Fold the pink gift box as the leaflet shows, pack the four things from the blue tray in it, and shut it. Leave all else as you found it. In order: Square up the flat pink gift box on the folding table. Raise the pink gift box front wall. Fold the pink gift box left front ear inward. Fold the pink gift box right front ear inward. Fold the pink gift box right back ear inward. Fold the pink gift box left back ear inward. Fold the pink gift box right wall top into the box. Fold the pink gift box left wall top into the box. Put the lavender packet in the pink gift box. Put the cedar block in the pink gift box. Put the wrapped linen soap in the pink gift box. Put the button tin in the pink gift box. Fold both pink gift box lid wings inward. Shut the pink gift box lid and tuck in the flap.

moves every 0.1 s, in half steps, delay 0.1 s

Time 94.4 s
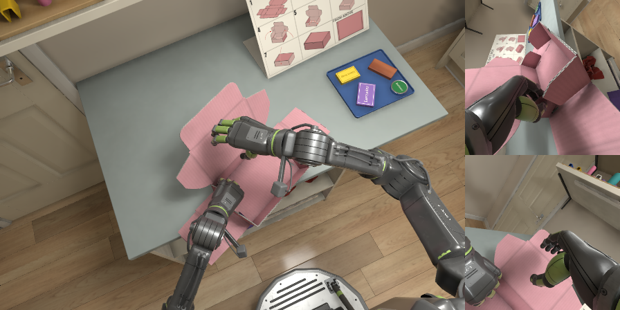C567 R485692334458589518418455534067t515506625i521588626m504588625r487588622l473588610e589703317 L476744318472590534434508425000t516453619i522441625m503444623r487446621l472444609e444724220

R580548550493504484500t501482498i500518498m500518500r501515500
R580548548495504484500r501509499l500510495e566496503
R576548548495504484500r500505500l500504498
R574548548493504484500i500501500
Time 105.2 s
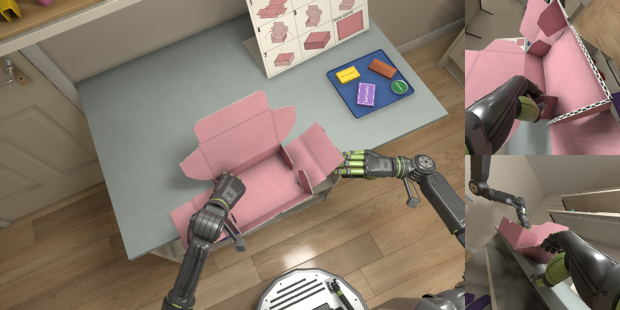C567 R559743335414551503449414492063t515507625i521587625m504586625r488587621l472589609e640729272 L478744322473590536430508429000t516452619i519440625m504443624r488447621l472444609e445724223

R462446502494472496500
R454454500494472496500
R446464495494474498500
R442470493494476498500m500499500
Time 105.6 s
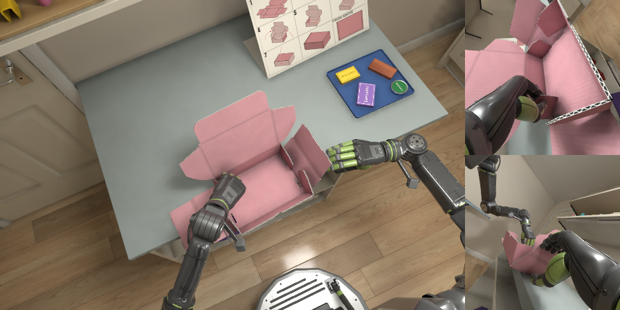C567 R550733334417553483450415484064t515507625i521585625m504588625r488587621l472589609e636726284 L478744322473590536430508429000t516452619i519440625m504443624r488447621l472444609e445724223

R438476491496478498500
R440482491498482494500t500498500i500504500m501500500r500501500l500501500
R456486492501492482500m500501500
R474486495505506470500t500497500i500506500m500502500r500503500l500502499
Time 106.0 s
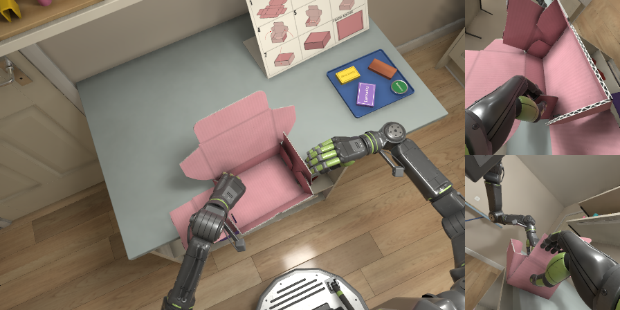C567 R539729331423558472446418479066t515506625i521587625m504588625r487588621l472590609e628724292 L478744322473590536430508429000t516451619i519440625m504443624r488447621l472444609e445724223

R484486497510512466500r500502500e537464514
R486488497510514466500t500498500i500505500m500502500r500503500l500503499
R484488497510514464500i500505500
R482488497508512464500t500498500i500505500m500503500r500502500l499505498
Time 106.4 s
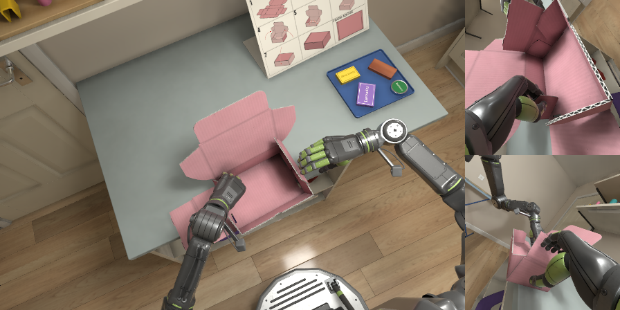C567 R537727331439577483425437480071t515504625i521591625m504590625r487591621l473591609e635716296 L478744322473590536430508429000t516452619i519440625m504443624r488447621l472444609e445724223

R482488499508512466500i499505500m500502500
R482490499507512468500r500501500
R488494499505508480500
R494498500502502492500i500501499
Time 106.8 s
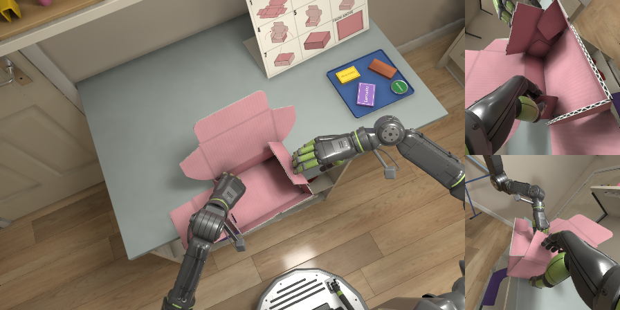C567 R535725331456589491412455483075t515502625i521594626m504592625r487592621l473591609e636710301 L478744322473590536430508429000t516452619i519440625m504443624r488447621l472444609e445724223

hold
hold
R498502494502516498500t500498500m500502500r500502500l499504498 L494528496
R498502490504532496500t500497499i501502500m500503500r500503500l499505498 L494530496
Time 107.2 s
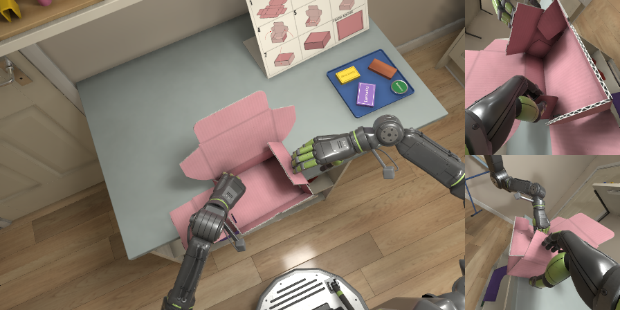C567 R535726331456590494411456487076t515502625i521595625m504592625r487593621l473591609e638709300 L478744322474590536430508429000t516451619i519440625m504443624r488447621l472444609e445724223

R501500486506538494500t500497500
R499500488506538496500t500497500i500503501m500503500r500503500l500506498
R497500488506538496500m500502500r500502500
R497502488506536498500t500498500i500504500m500503500r500503500l500504498
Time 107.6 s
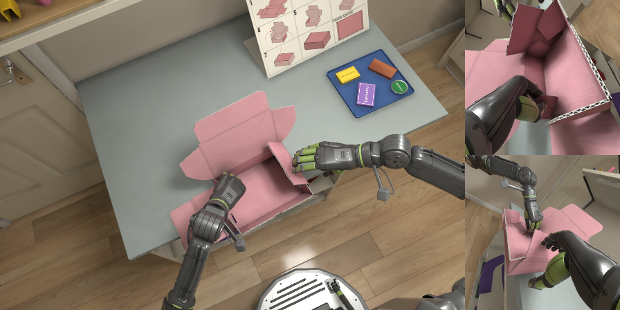C567 R536726329459591510410458510083t515498625i521597626m504596625r487596621l473596606e645706296 L478744322473589536430508429000t516451619i519440625m504443624r488447621l472444609e445724223

R496506490512532507500
R496512492519526515500t500497500i500504499m500503500r500503500l499502499
R496516492521522519500
R494518490521522519500t500496500i501506499m500504500r500503500l500503499
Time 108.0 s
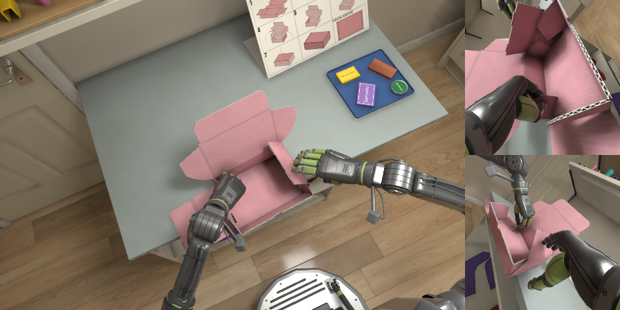C567 R536727327454584528418447523089t515495624i520600625m504599625r487599622l472599605e649712287 L478744322473589536430508429000t516451619i519440625m504443624r488447621l472444609e445724223

R491516486517528513500
R487514481512534505500t501496499i502506498m500504500r500504500l500503498
R487512479508538500500l500502499
R485512479506538500500
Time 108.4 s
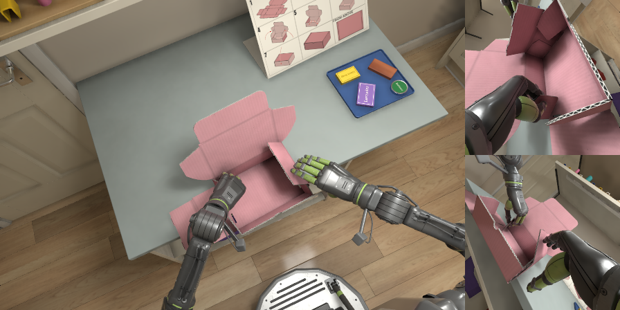C567 R534729324457577547429439535096t515490624i520606624m504603625r487604622l472602603e639732267 L478744322473589536430508429000t516451619i519440625m504443624r488447621l472444609e445724223

R483512479506538498500
R477510479504538496500t500503501i502497502m500498500r500498500l500498501
R473508481504538494500i502495503
R473506485504534494500t500505501i501492503m500495500r500496500l500497501e409524436
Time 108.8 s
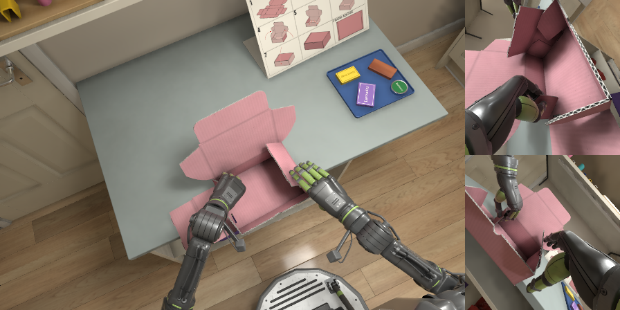C567 R531730320473575561442437552096t515492624i520605624m504602625r487602622l472601604e617745245 L478744322473589536430508429000t516451619i519440625m504443624r488447621l472444609e445724223

R478508493510516502500t500511502i501491502m500498500l500498501e479504481
R486512503516494511500t500524503i500485503m500495501r500495500l500497502
R492516510517484515500t501537500i500480502m500491501
R491516512517482517500t502543495i500476501m500489500r500497500l500497501
